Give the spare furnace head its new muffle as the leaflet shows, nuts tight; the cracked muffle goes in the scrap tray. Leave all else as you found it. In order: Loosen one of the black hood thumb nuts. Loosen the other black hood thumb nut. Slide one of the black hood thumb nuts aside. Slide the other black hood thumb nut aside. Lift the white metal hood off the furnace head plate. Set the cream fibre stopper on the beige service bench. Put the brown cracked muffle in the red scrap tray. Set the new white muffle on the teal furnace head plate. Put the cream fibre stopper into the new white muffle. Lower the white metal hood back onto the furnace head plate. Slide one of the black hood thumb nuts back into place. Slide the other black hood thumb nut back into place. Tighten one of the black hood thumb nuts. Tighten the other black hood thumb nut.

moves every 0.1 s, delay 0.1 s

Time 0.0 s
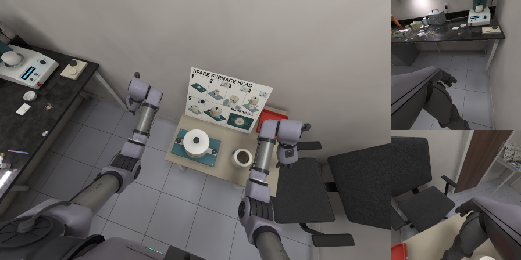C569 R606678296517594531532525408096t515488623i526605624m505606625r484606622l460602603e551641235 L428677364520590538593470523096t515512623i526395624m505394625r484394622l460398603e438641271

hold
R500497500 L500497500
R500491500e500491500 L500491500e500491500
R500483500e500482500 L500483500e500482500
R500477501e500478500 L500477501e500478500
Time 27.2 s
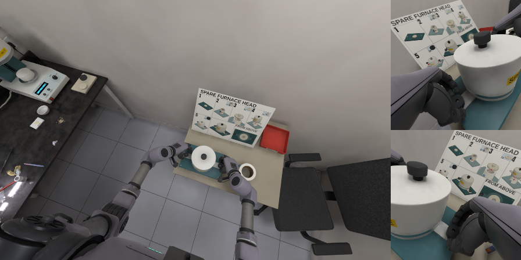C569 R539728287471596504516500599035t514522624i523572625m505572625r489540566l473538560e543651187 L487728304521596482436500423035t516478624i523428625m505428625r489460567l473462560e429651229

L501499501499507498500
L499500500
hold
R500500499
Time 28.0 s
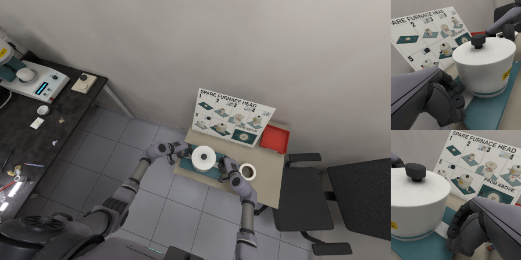C569 R539728287470595505517500598035t515521624i523571625m505572625r489540566l473538560e543651187 L487728304522595478428500430035t515478624i523428625m505429625r489460567l473462560e428651233

Rt500504500i500495500m500496500 Lt500496500i500504500m500505500
Rt500504500i500495500m500496500 Lt500497500i500504500m500505500
Ri500495500m500496500 Lt500497500i500504500m500505500
Rt500499500i500499500m500496500 Lt500500501i500504500m500501500
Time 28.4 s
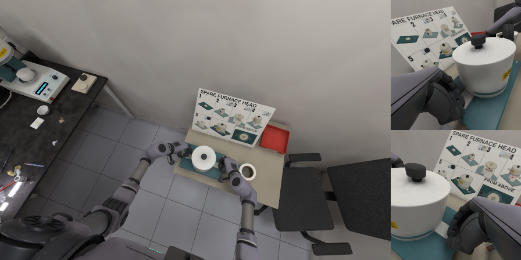C569 R539728287470595505517500598025t515526624i522566626m505567625r489540566l473538560e543651187 L487728304522595478428500430026t515474624i522433625m505434625r489460567l473462560e428651233

Rm500496500 Lt500497500i500501500m500502499r500500499l500500499
Rm500495500 Lt501490498i500503499m500504498r500500497l500500498
Rt500507499i500495499m500499499r500500499l500500499 Lt501485496i500506498m500507497l500500497
Rt501513497i499493498m500497498r500500497l500500497 Lt501489497i500505498m500505498r500500497
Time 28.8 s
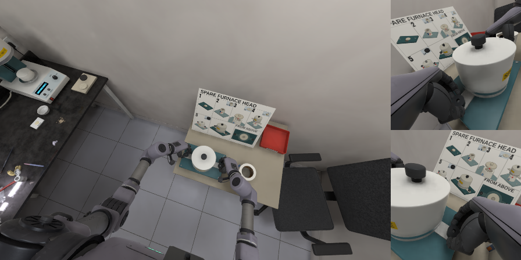C569 R539728287470595505517500598025t515524624i522565626m505564626r489540566l473538560e543651187 L487728304521595478428500430024t515473624i522434625m505435625r489460565l473462559e428651233

Rt500510498i500495499m500499499 Lt501488497i499507499m500507498r500500497l500500497
Rt501510498i500495499m500497499r500500497 Lm500508498r500500497
R500499500500497500500t501510497i499493498m500496498r500500497l500500498 L500499500499498500500t501488497r500500497l500500498
R500498500501493500500t501511498m500495498l500500498 L500499500499495500500t501487497i499507498r500500497l500500498
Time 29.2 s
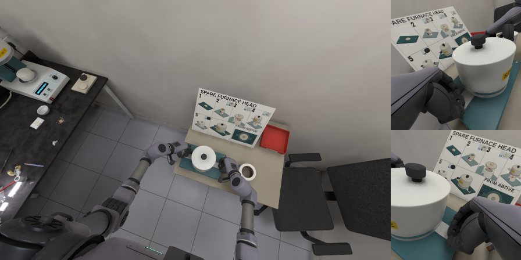C569 R539728287470595505517500599023t515527624i522564626m505565625r489540563l473538557e543651187 L487728304522595478428500430023t515473624i522435626m505436625r489460561l473462555e428651233

R501496501501489500500t501512497i499492498m500494498r500500497l500500498 L500498500500491500500l500499498
R501495501500486500500r500501497l500500498 L499497499500489500500t502485496m500508497r500499497l500499498
R501492501500483500500t501513497l500500498 L499494500500487500500t503484495i499508497m500510496l500499498
R499489499500484500500t501514497i499491498m500494498r500501497l500501498 L499491500500485500500t504484495l500499498
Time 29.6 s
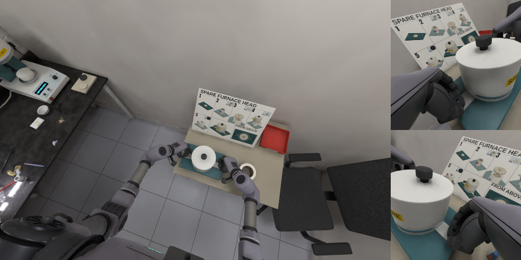C569 R539726287469595500499500600022t515527624i522564626m505564625r488541559l473538555e546651189 L487727303524595481439500421023t513472624i522434626m505435626r488459558l473462553e428651229

R496490494500492500500t502516496i499491497m500493497r500501498l500501498 L499488499500485499500i499509497r500499499
R492494487500502500500i499490497m500492497r500501498l500501498 L499490495500487499500l500499499
R489499480499510500500t502517495r500501499 L498495482500493500500t501490498i500505499r500499499l500499499
R489502479500515500500r500501499l500501499 L496501469t500492498m500507497r500499499
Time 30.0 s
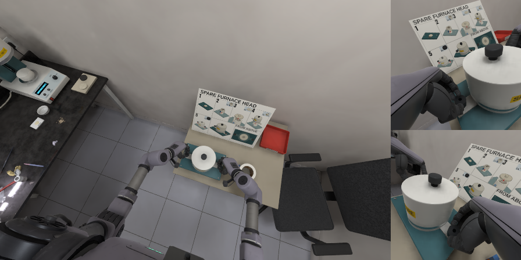C569 R537723283470595498492500600022t515527624i522563625m505564625r488542556l473539552e546651187 L487723302529595487456501410016t516468623i522437625m505437625r488458556l472460551e426650222

R490505481500515501500 L496507470500501500500t500493499i500505499
R491508485500513501500 L498511478500502500500t500492498
R495513492500510500500 L500514489500501500500i500504499
R498516497500506499500 L500514496499499500500
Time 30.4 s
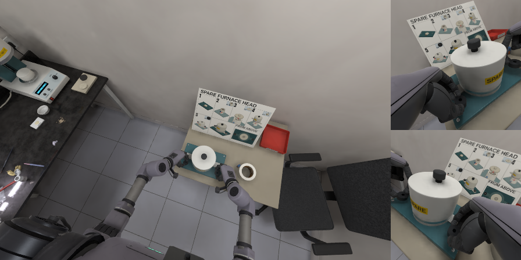C569 R533725275469595504513500599021t515527624i522563626m505564625r488543556l472539551e539649176 L486726291528595486455500411017t516470624i522438625m505438625r488457556l472460551e425649212

R500512499500503499500 L500509501
R500505500 L500506500500499500500t500490497m500506498
R500502500 Lt500488497i500505499
Lt500486496i500505498m500506498
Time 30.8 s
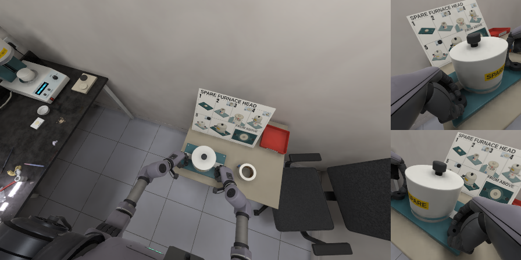C569 R532730275470595505517500598021t515527624i522563626m505564625r488543556l472539551e537649177 L485729291529595487457501410016t515470624i522438625m505439625r488457556l472460551e427649213

hold
Lt501486496i500506498m500507497
hold
hold
R501500499
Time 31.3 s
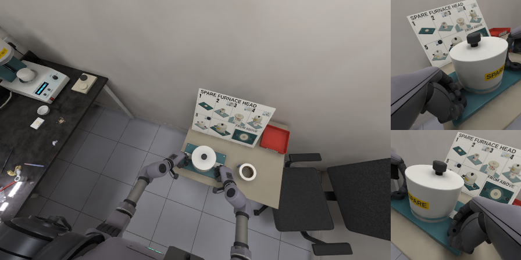C569 R532730275470595505517500598021t515527624i522563626m505564625r488543556l472539551e537649177 L485729291529595487457501410016t515470623i522438624m505439625r488457556l472460551e427649212

R501500498
hold
hold
hold
Rt501508498i500495499m500496499 L500503498t500493498i500503499m500503499
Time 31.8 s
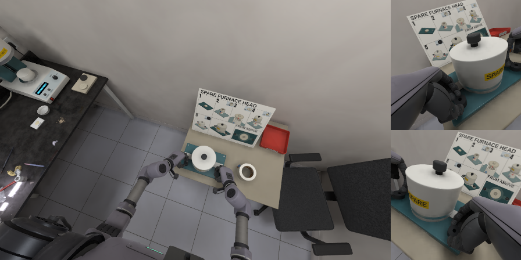C569 R533730275470595505517500598021t515527624i522563626m505564625r488543556l472539551e537649177 L485729291529595487457501410016t515470623i522438624m505439625r488457556l472460551e427649212

Rt500499500i500499500m500499500 L500502498t500499500i500500501m500501500
Ri500501500m500501500 Lt500501500i500499500m500499500
L500501499t500501500
R500499500t500501500i500501500m500501500 Lt500501500i500498500m500499500
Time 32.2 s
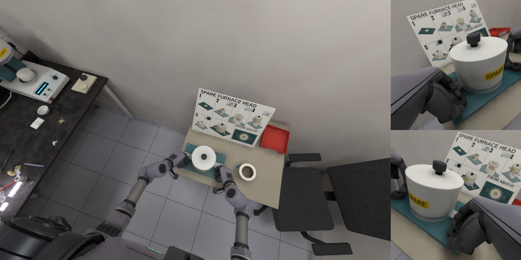C569 R533730275470595505517500598024t514525624i522564626m505564625r488543556l472539551e537649177 L485729291529595487457500410018t515470624i522438625m505438625r488457556l472460551e426649212

R500498500t500499500i500501500m500501500 L500499499t500501500i500498500m500499500
R501497499500499500500t500496500i501505500m500506500 L499491499500503501500t500505500i501494500m500495500r500500501
R501495499500498500500t501492500i501510500m500509500r500498505l500499504 L497482500500507500500t500509501i501490501m500489500r500502505l500501504
R502492499500497500500t501494500i501508500r500497506 L497477500502511499500t500510501i501490501m500489500r500503506l501503505
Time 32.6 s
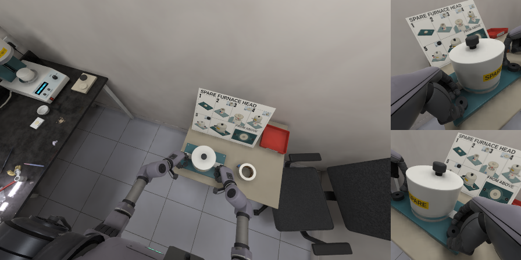C569 R533729274470595505516500599030t514523624i522568626m505569625r488543556l472539551e537649176 L485726290527595486454500411025t515474624i522434624m505434625r488457556l472460551e425649212

R502489499500496500500t500498500m500504500r500498508l500499505 L499475500505515499500i501493501m500492500r500503507l501502506
R503487498501495500500r500499506l500499504 L501478499506516498500r500501506l500501505
R504487498501494500500l500499504 L501480500507516498500
R504488497502494500500r500500502 L501482500508517498500i500499500l500500502
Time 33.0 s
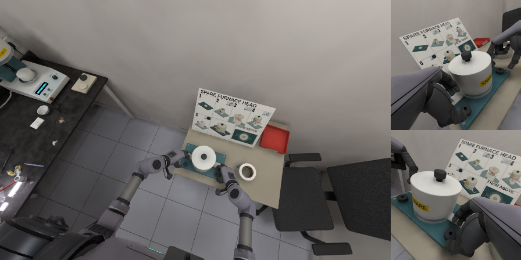C569 R534724274470595504510499600040t515519624i523574626m505574625r489540564l473538557e539649174 L485716290526596487436507424042t515482625i523425626m505424625r489461564l473462558e421648212

R504489496503493499500 L503483501508517497500l500500501
R504490495503493498500 L503484501507516497500
R504490497504493498500 L503484500508516498500
R504492497504493499500 L504486500508516498500
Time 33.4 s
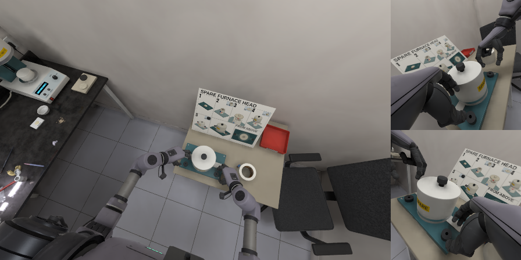C569 R536719272471596505499495600040t515519624i523574626m505574625r489540566l473537559e542648172 L486708291527596492419518444043t515482625i523424626m505424625r489460565l473462559e418648214

R505492496503494499500 L506487501508516498500
R505492496504494498500 L507487502508516499500
R504493496504493498500 L508488501508516500500
R504493496504493499500 L510489500508516500500
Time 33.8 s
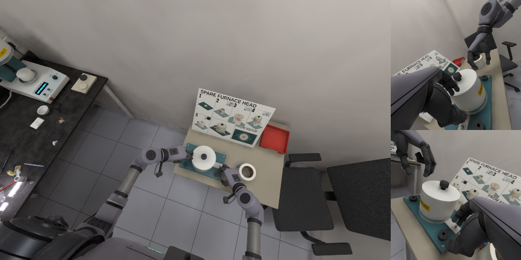C569 R538715271473596508489489599040t515519624i523574626m505574625r489540566l473537559e544648169 L488702291527596498408525469043t515482625i523424626m505424625r489460565l473462559e418648217

R504493496504493499500 L513490502508517500500
R504493496504494498500 L514492502508516501500
R504493497504494498500 L515493502508515501500
R505493496504493498500 L518494502508516501500
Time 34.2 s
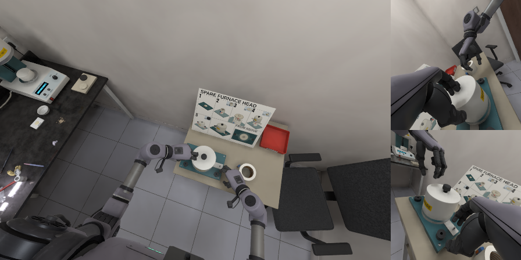C569 R539712269475596511479483596040t515519624i523574626m505574625r489540566l473537559e547647167 L494698292526596504404526496043t515482625i523424626m505424625r489460565l473462559e423650221

R505493496504493498500 L519495502509516502500
R504494496504494499500 L520495503509516502500
R504494496503494499500 L519495502508515502500
R504494496503494498500 L520495502509515502500
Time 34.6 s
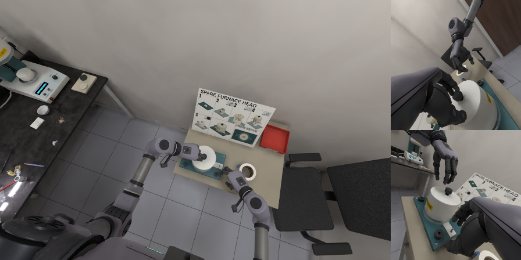C569 R541709267476596514469478592040t515519624i523574626m505574625r489540566l473537559e550646165 L502696293525596511405522523043t515482625i523424626m505424625r489460565l473462559e432651226

R503494497503494498500 L520496502509515502500
R502496497503495499500 L518500502508515502500
R503496498503496500500 L516504503507513502500
R502497498502497500500 L510512502505508502500
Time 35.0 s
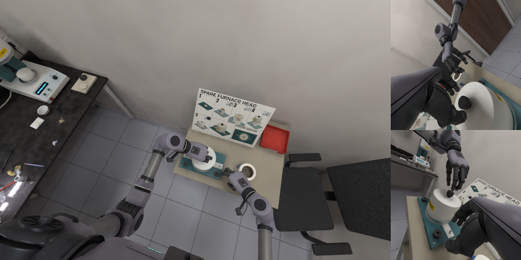C569 R543707266477596517461475588040t515519624i523574626m505574625r489540566l473537559e552646164 L511695294526595518413515546043t515482625i523424626m505424625r489460565l473462559e442652230

R502498499501498499500 L504519500502503501500
R500499499 L500514500
L500506500
L500502500
